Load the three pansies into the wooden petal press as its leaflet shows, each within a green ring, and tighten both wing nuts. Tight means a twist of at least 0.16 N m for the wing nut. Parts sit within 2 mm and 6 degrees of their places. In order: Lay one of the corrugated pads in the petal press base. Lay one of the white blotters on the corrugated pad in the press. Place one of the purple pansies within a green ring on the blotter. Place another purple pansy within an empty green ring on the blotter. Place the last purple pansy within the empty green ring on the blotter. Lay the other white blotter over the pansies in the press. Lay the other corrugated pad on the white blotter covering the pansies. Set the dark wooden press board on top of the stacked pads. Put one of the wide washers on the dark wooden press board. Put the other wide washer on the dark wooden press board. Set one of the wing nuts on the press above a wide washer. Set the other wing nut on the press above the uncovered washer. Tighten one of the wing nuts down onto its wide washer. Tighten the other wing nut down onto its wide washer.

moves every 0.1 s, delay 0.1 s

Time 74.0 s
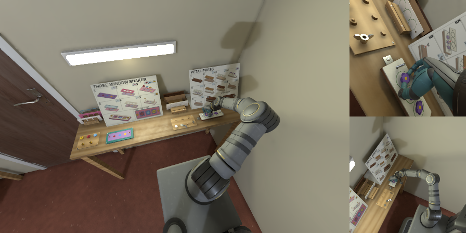C553 R559677389515598490451516586013t513520591i515555591m505537558e569581309

hold
R499500501500500501500
hold
Ri500499500
R500500500
Rt500499500i500501500
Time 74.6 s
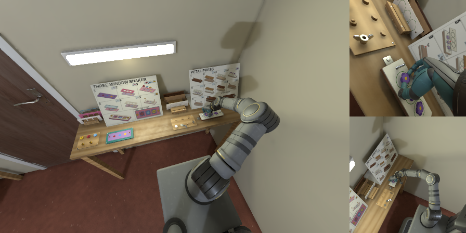C553 R559677389514599490451516586013t513520591i515555591m505537558e570581309

Rt500498500i500501500
Rt500497500i500502500
R500500500t500497500i500503500
Rt500497500i499506500m500500502
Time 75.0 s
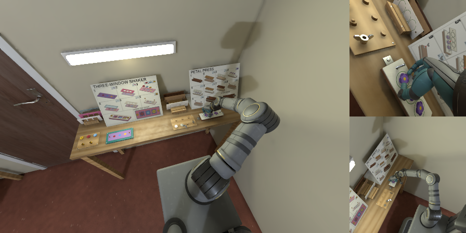C553 R559677389514599490451515586015t513519591i515557592m505537558e570581309

Rm500500503
Rm500500504
hold
hold
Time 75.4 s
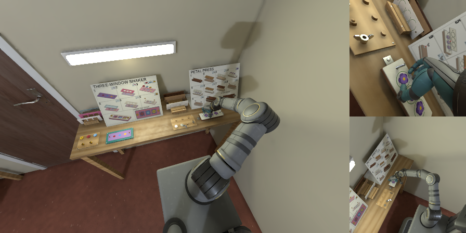C553 R559677389514599490451515586021t513516591i514562592m505536561e570581309

hold
R500493498
R499485495
R498474489
R498469484
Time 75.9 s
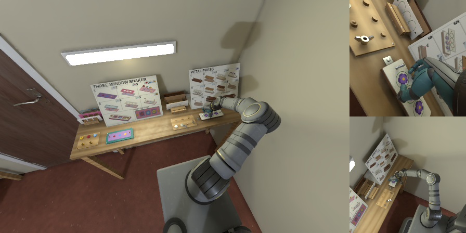C553 R559676389514599490451516586021t513516591i514562592m505537562e570580308

R498471483
R498478486
R499487492
hold
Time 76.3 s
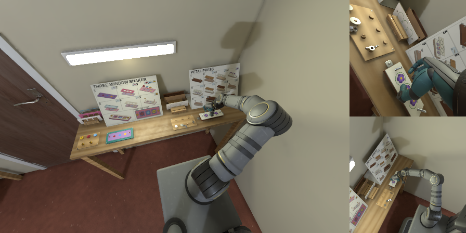C553 R558665383515598491451515586021t513516591i514562592m505537562e568572301

hold
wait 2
Ri499501502m500500501
Rt501496506i499507508m499501510
Rt501487512i501516512m498512529
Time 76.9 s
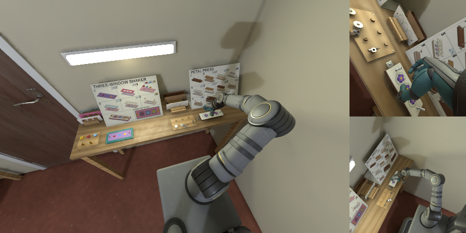C553 R558665383514599490451515586021t513516591i514563592m505537562e568572301

Rt501478512i502520510m498531539
Rt499479507i504516505m499548532
Ri504508501m500537515
Ri503504500m500526503
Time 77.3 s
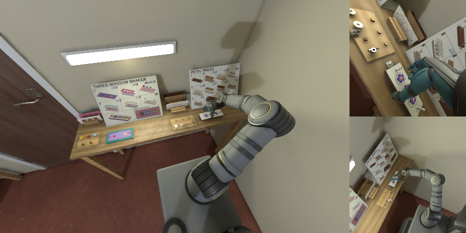C553 R558665383514599490451515586073t514493604i516585605m503572605e568572301

Rt499498499i501503499m500512499
Ri500502500m500507500
Ri500501500
Rt500499500m500501500
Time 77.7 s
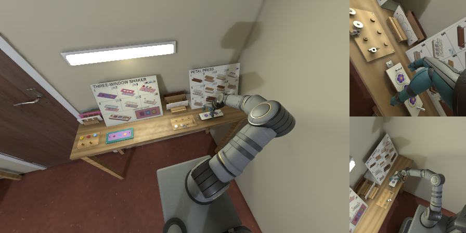C553 R558665383514599490451515586080t513491603i518589604m503589605e568572301

hold
R499498500t500507502i500498501m500498500
R491490498502501501500t500513501i500493501m500492500
R481480496504503502500i500488501m500488500
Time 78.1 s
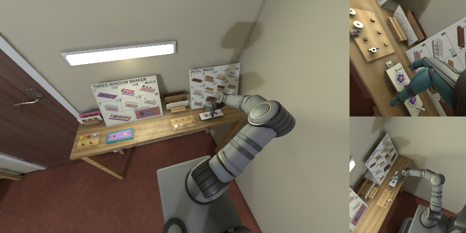C553 R558664383514599490451515586080t513493604i518588605m503589605e568571300

R464475497507505504500t500511500i500488500m500488500
R449476501509507505500t500511500i500489500m500488500
R437482507510508506500t500513500i500489500m500488500
R433486511511508507500t500513500i500488500m500488500
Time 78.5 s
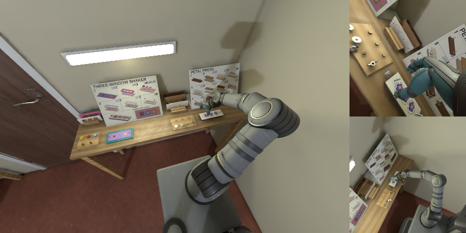C553 R548658382510599497455508589057t513505605i517574605m503576605e563565297

R433490516511508508500t500511500i500489500m500488500
R435492521511508508500t500510500i500488500m500488500
R440494531511508507500t500500499i500498500m500499500
R446496541510507507500t500503499i500496499m500498499
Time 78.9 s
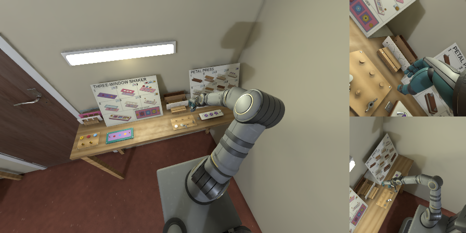C553 R525654387502600509464493593029t513519605i517561606m503561605e550559301

R454500548509506507500t500502500i500496500m500496500
R462504549508505506500m500495500
R473510540506503504500t500503500m500495500
R482515529505502502500t500503499i500498499m500499499
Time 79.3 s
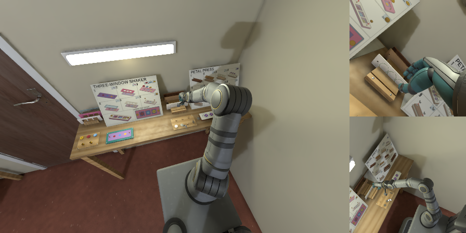C553 R507653404495598520473479594021t513522604i517555606m503556605e534565313

R491519517t500501500i500499500m500499500
R496519510t500501500i500498500
R499514505t500502500i500498500m500499500
Rt500500501i500501500m500499500
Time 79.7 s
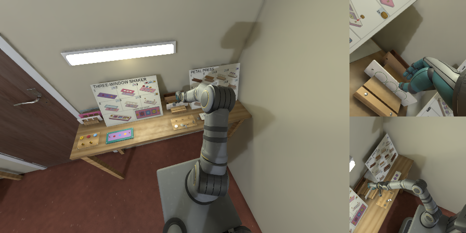C553 R504659410494597523474476594018t513524604i517554605m503555605e532569318

Ri500501500
Rt500499500
hold
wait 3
R500505502
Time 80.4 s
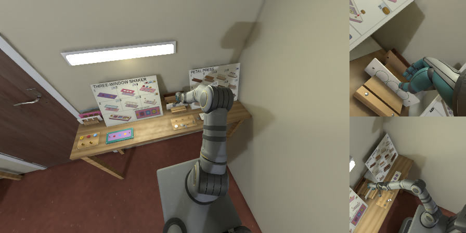C553 R504661410494597523474476594017t513524604i517554605m504554605e532570319

R500510503
R500514504
R500515504
R499514504500501501500
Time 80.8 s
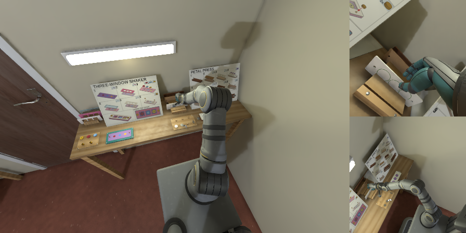C553 R504664412494597523474476594017t513524604i517554605m504554605e532573321

R499513503
R500508502
hold
hold
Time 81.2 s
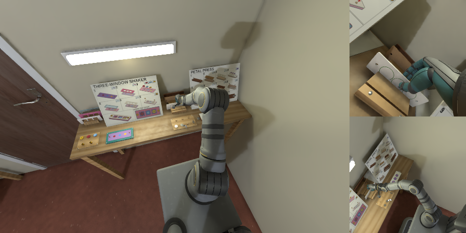C553 R503668412493597523475476594017t513524604i517554605m504554605e532575323

Rt500502500i500497500m500498500
R500500500t500505500i500495500m500495500
Ri500495500
Rt500504500i500495500m500495500
Rt500504500i500494500m500495500
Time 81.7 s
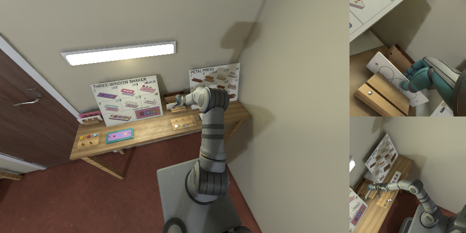C553 R503668412493597523475476594009t513528604i517549605m504550605e532575323

Rt500504500i500494500m500495500
Rt500504500i500494500m500495500
Rt500504500m500496500
Rt500503499m500500499
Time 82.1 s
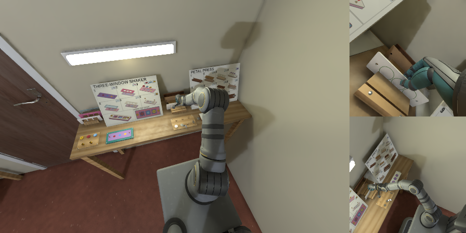C553 R503668412493597523475476594001t513531605i518545606m503545605e532575323

Rt501507497i500495498m500499499
Rt501511496i500494498m500499499
Rm500498499
Rt501512497i499494498m500497499
hold
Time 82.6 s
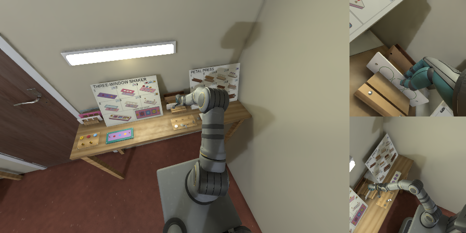C553 R503668412493597523475476594000t513532605i518542606m503544605e532575323

Rt501511497
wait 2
R500490500
R500478500
R501462499
R502453497500500501500
